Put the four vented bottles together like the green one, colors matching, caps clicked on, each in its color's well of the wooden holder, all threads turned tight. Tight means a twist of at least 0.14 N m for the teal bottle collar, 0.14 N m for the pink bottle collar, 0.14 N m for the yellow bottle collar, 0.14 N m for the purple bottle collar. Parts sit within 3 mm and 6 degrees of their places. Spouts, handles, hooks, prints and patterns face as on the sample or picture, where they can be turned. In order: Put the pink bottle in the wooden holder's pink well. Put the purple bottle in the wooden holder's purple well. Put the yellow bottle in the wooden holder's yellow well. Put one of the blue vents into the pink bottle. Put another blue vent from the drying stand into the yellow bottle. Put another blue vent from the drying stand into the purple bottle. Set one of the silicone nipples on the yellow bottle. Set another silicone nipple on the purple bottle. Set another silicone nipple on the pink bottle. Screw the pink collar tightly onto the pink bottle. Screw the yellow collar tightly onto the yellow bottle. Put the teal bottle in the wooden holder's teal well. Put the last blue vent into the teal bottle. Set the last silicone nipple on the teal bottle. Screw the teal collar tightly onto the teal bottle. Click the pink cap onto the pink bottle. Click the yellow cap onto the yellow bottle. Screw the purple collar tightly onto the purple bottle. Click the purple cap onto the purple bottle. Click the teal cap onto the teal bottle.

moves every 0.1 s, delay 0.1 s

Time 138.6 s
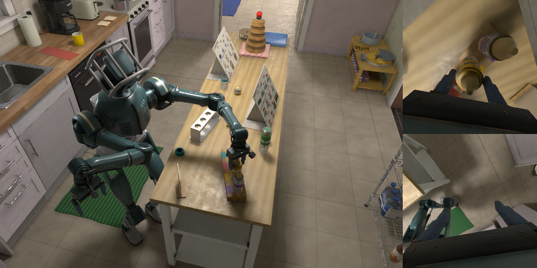C542 R390768440500600500442500418110e436745489 L546798517500600501414501450064e521747587

L500500500500498500500
L500500500500486500500
L500499500500471500500
L500499500500459500500
L500499500500453500500
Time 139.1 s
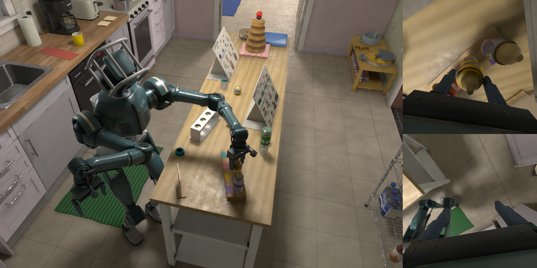C542 R390768440500600500442500418110e436745489 L546798517500600501432501427064e521747587

L500500500500450500500
L500500500500450500500
L500499500500450500500
L500499500500449500500
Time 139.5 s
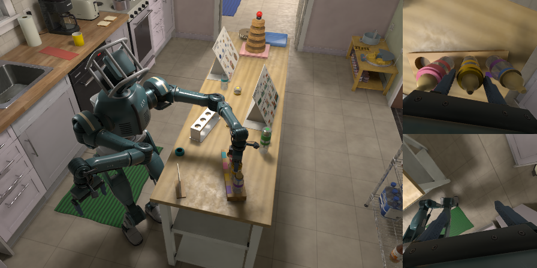C542 R390768440500600500442500418110e436745489 L546797517500600501507501400064e521748587

L500500500500449500500
L500500500499449500500
L500500500499450499500
L500500500500450500500
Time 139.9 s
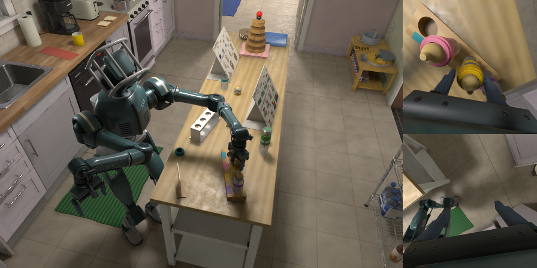C542 R390768440500600500442500418110e436745489 L546797517500600500567500425064e521749587

L500500500500449500500
L500500500500449500500
L500500500500449500500
L500500500500449500500
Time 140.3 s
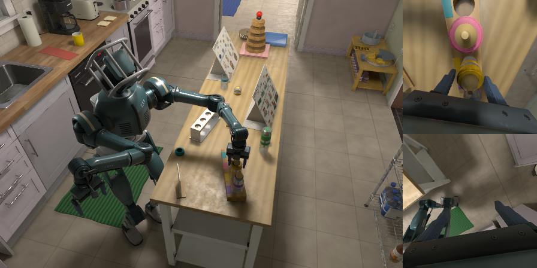C542 R390768440500600500442500418110e436745489 L546797517500600500600500501064e521750587

L500500500500450500500
L500500500500450500500
L500500500500449500500
L500500500500451500500
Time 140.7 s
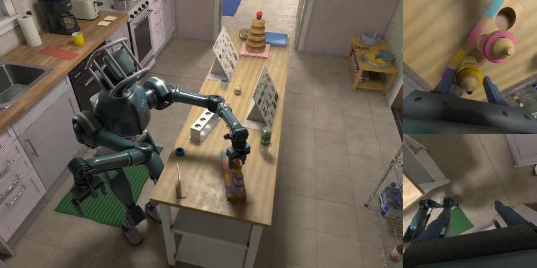C542 R390768440500600500442500418110e436745489 L546797517500600500579500561064e521751587

L500500500500462500500
L500500500500475500500
L500500500500487500500
hold
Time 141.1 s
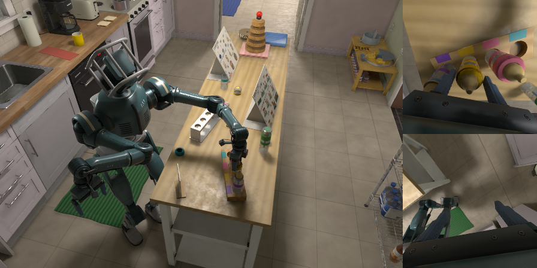C542 R390768440500600500442500418110e436745489 L546797517500600500541500591064e521751587

hold
L500500500500500500480
hold
hold
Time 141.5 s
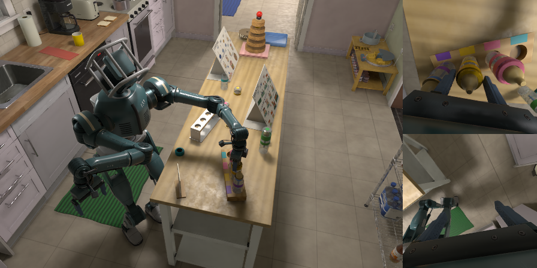C542 R390768440500600500442500418110e436745489 L546797517500600500539500592055e521751587

hold
L500501500
L500502500
L500503500500503500500
L500503500500515500500
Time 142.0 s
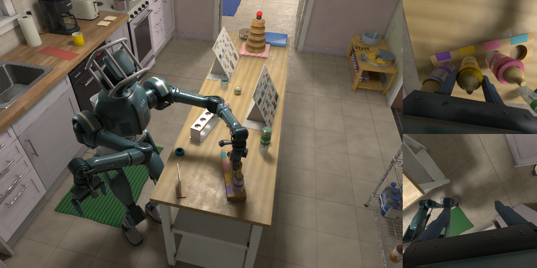C542 R390768440500600500442500418110e436745489 L546797517500600500540500591055e521751587

L500504500500529500500
L500505500500541500500
L500505500500548500500
L500506500500551501500
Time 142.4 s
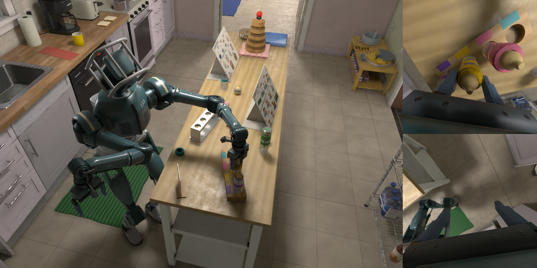C542 R390768440500600500442500418110e436745489 L546797517501600500582499557055e521750587

L500506500500551501500
L500507500500552500500
L500508500500552500500
L500508500500552501500
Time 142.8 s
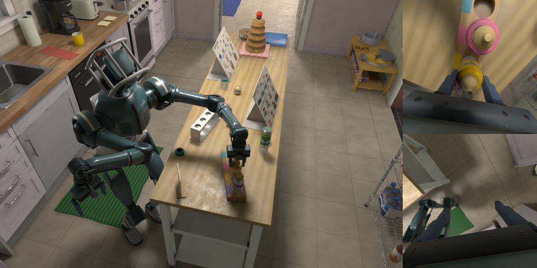C542 R390768440500600500442500418110e436745489 L546797517501600500597499477055e521749587

L500509500500552501500
L500509500501552500500
L500510500501552500500
L500510500501552501500
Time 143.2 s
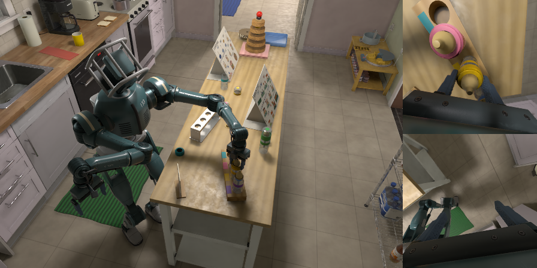C542 R389768440500600500442500418110e436745489 L546797517501600500563500422055e521749587

L500511501500552501500
L499511501501552500500
L499512500501552500500
L500513501501553500500
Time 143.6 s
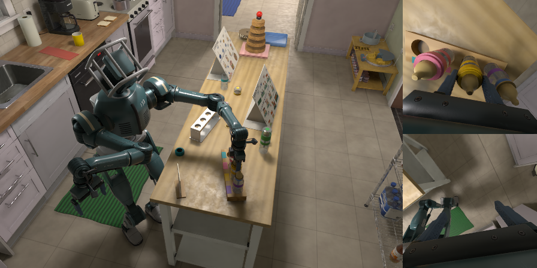C542 R389768440500600500442500418110e436745489 L546798517501600500494500400055e521748587

L500513501501553500500
L500514501501553500500
L501514501501551500500
L501515501501540501500
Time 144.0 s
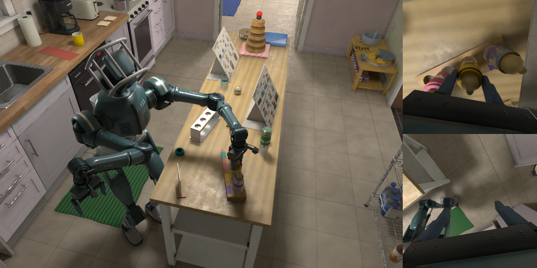C542 R389768440500600500442500418110e436745489 L546798516501600499423500436055e521747587

L500515501501528501500
L500515501501515500500
hold
L499515502502503501500
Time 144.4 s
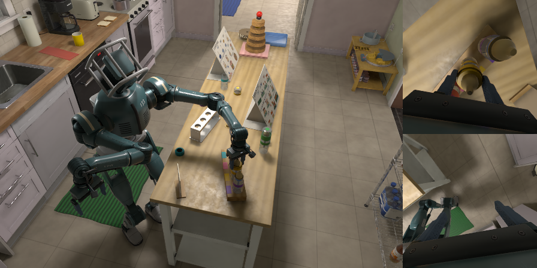C542 R389768440500600500442500418110e436745489 L546798516501600499413501450055e521747588

hold
hold
L500508502
L500501502501501501510
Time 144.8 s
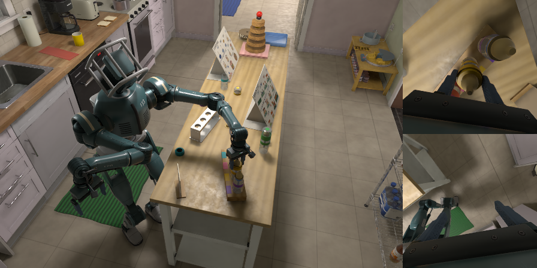C542 R389768440500600500442500418110e436745489 L546798516501600499413501451055e521747587

L499500502501501501509
hold
hold
L501498499
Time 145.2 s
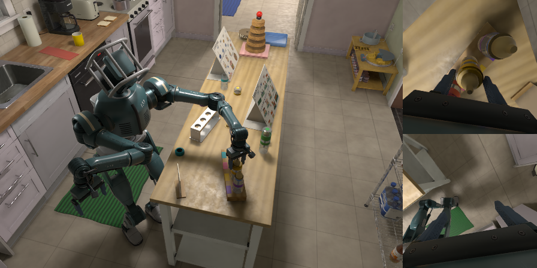C542 R390768440500600500442500418110e436745489 L546798517500600500412500452064e521747588

L501489499
L500478500
L499467500
L498462501
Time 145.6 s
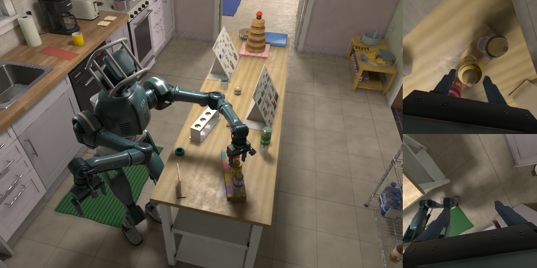C542 R390768440500600500442500418110e436745489 L546789517500600500412500452064e521743587

L489469503
L479481505
L480490506
L486494504
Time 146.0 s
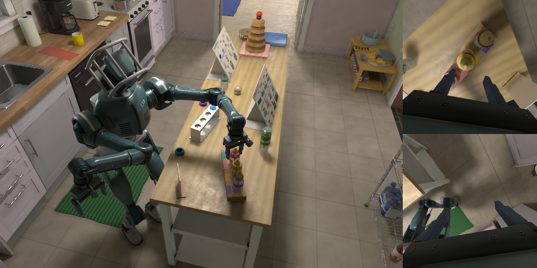C542 R390768440500600500442500418110e436745489 L540779519501600500412501452064e522739590

L493498502
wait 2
L500500500
hold
B498504505
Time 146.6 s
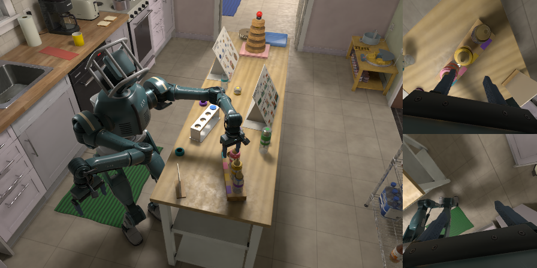C542 R390768440500600500442500418110e436745489 L538778519500600500412500452064e522739591

B494512513
B490520522
B488526529
B486529533
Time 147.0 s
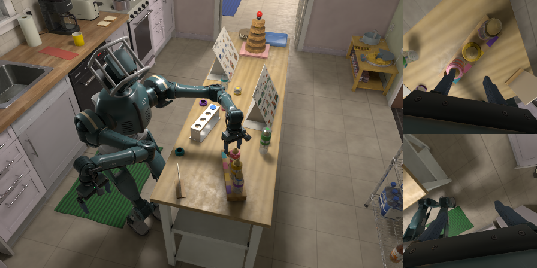C542 R398768446500600500446500416110e443745499 L542778532500600500415500448064e523739606

B485531534
B486529532
B489524528
B492518521
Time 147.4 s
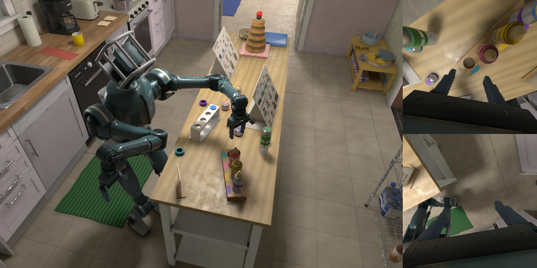C542 R415768460500600500455500411110e454745517 L550778560500600500420500440064e524739631

B495510512
hold
hold
hold
